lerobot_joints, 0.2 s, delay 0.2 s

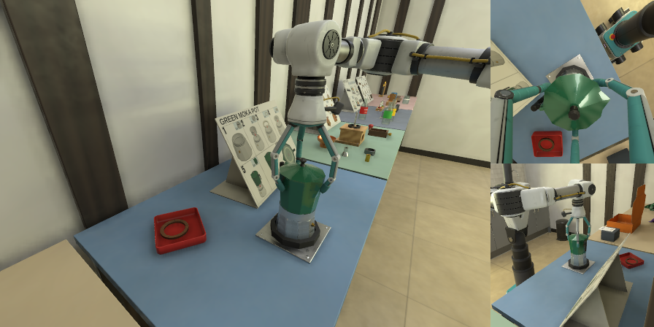R joints 102 31 -92 99 -84 91 135, 502 -35 155, 0 1 -100, -37 93 1, 93, tips 0 -53 199, 53 22 199, -38 30 199. Torso joints 286. Camera 373 439 419, 46 -78 -41, -86 -51 0
{"j1.pos": 102.4, "j2.pos": 31.5, "j3.pos": -91.6, "j4.pos": 98.6, "j5.pos": -83.8, "j6.pos": 90.7, "j7.pos": 135.4, "grip.pos": 53, "thumb_x.pos": 0.0, "thumb_y.pos": -53.5, "thumb_z.pos": 198.7, "index_x.pos": 52.6, "index_y.pos": 21.7, "index_z.pos": 199.3, "middle_x.pos": -38.3, "middle_y.pos": 30.3, "middle_z.pos": 199.2, "t1.pos": 286.5}

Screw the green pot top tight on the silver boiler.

{"j1.pos": 102.1, "j2.pos": 31.3, "j3.pos": -91.5, "j4.pos": 98.2, "j5.pos": -83.8, "j6.pos": 90.9, "j7.pos": 134.6, "grip.pos": 45, "thumb_x.pos": 1.0, "thumb_y.pos": -22.4, "thumb_z.pos": 194.7, "index_x.pos": 4.2, "index_y.pos": 11.2, "index_z.pos": 190.9, "middle_x.pos": -16.3, "middle_y.pos": -6.8, "middle_z.pos": 191.1, "t1.pos": 286.5}
